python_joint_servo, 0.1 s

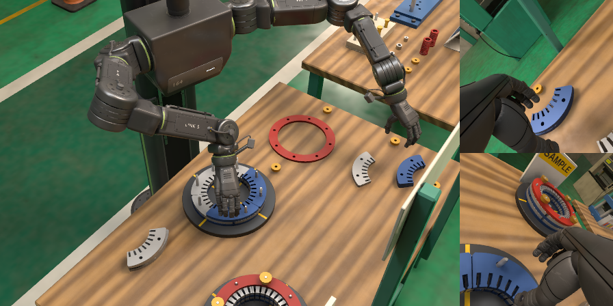R joints 113 29 -128 117 60 -73 121, 511 -133 89, 1 0 -100, 90 -44 1, 55, tips 13 5 105, 17 73 106, 4 72 106, -11 72 102, -23 75 92. L joints 99 64 -107 87 73 -50 38, 605 393 115, -2 -1 -100, -99 -12 2, 58, tips 12 -4 105, 18 -74 105, 3 -74 105, -11 -75 102, -22 -73 92. Torso joints 713. Base. Camera 1207 -614 1172, -57 39 -72, 57 82 -1
right.servo_j([1.976, 0.511, -2.238, 2.034, 1.046, -1.274, 2.106])
right.gripper.move(0.055)
right.move_thumb(0.013, 0.005, 0.105)
right.move_index(0.017, 0.073, 0.106)
right.move_middle(0.004, 0.072, 0.106)
right.move_ring(-0.011, 0.072, 0.102)
right.move_little(-0.023, 0.075, 0.092)
left.servo_j([1.730, 1.119, -1.876, 1.516, 1.279, -0.876, 0.667])
left.gripper.move(0.058)
left.move_thumb(0.012, -0.004, 0.105)
left.move_index(0.018, -0.074, 0.105)
left.move_middle(0.003, -0.074, 0.105)
left.move_ring(-0.011, -0.075, 0.102)
left.move_little(-0.022, -0.073, 0.092)
torso.move(0.713)
base.move(0.000, 0.000, 0.000)

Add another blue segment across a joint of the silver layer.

right.servo_j([2.144, 0.671, -2.228, 2.132, 1.129, -1.245, 1.891])
right.gripper.move(0.054)
right.move_index(0.017, 0.073, 0.105)
right.move_middle(0.004, 0.073, 0.106)
right.move_ring(-0.011, 0.073, 0.102)
right.move_little(-0.023, 0.074, 0.092)
left.servo_j([1.601, 0.932, -1.911, 1.229, 1.235, -0.756, 0.792])
left.move_little(-0.023, -0.076, 0.091)
